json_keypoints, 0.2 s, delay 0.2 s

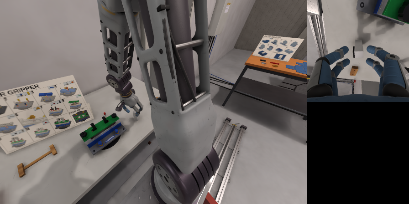R 647 -113 106, 7 -21 -97, 96 29 1, 44, tips 18 -30 147, 18 30 147, -18 30 146, -18 -30 147. Base. Camera 258 129 564, 51 -54 -66, -73 -69 0
{"arm": {"points": [638.1, -87.3, 223.2, 616.2, -122.0, 106.0, 677.0, -103.8, 106.5], "thumb": [18.4, -29.8, 146.6], "index": [18.4, 29.7, 146.5], "middle": [-18.4, 29.5, 146.5], "ring": [-18.4, -29.7, 146.6]}, "base": [0.0, 0.0, 0.000]}

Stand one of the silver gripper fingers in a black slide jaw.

{"arm": {"points": [657.9, -145.0, 226.5, 626.0, -156.0, 107.0, 687.2, -137.1, 106.1], "thumb": [18.4, -30.0, 146.6], "middle": [-18.4, 29.9, 146.5], "ring": [-18.4, -30.0, 146.6]}, "base": [0.0, 0.2, 0.000]}
